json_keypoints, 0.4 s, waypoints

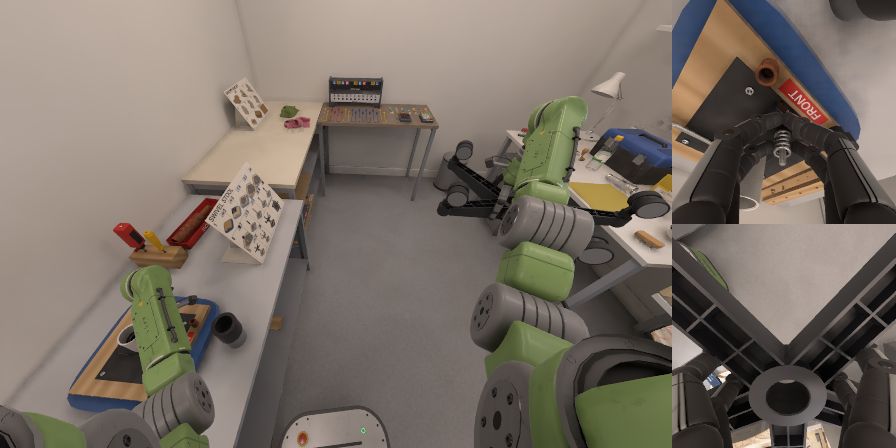R 583 -551 1091, 0 0 -100, 86 -51 0, 118, tips 17 -64 145, 18 70 144, -18 46 146, -18 -40 146. L 398 471 807, -15 22 -96, -82 -57 0, 0, tips 18 4 146, 18 -9 146, -18 -18 146, -18 15 146. Base. Camera 117 -11 1536, 70 -7 -71, -10 -100 0
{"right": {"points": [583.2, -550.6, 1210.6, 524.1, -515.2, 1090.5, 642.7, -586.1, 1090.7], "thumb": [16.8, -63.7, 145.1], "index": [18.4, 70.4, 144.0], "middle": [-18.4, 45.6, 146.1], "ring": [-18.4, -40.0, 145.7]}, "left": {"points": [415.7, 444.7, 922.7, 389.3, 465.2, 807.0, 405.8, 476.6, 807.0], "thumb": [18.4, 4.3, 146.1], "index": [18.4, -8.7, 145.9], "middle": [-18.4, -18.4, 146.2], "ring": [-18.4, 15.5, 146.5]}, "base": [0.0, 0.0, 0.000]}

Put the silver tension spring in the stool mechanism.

{"right": {"points": [583.4, -549.8, 1215.0, 530.2, -518.4, 1095.1, 636.0, -581.2, 1094.9], "thumb": [18.8, -8.9, 140.1], "index": [10.4, -1.6, 138.0], "middle": [-22.4, -29.3, 105.1], "ring": [-21.4, 28.9, 108.2]}, "left": {"points": [413.7, 445.2, 918.8, 387.3, 465.4, 803.1, 403.8, 476.8, 803.0], "thumb": [18.4, 7.4, 146.1], "index": [18.4, -9.6, 145.3], "middle": [-18.4, -15.4, 145.2], "ring": [-18.4, 13.5, 145.5]}, "base": [-0.3, 0.1, 0.000]}
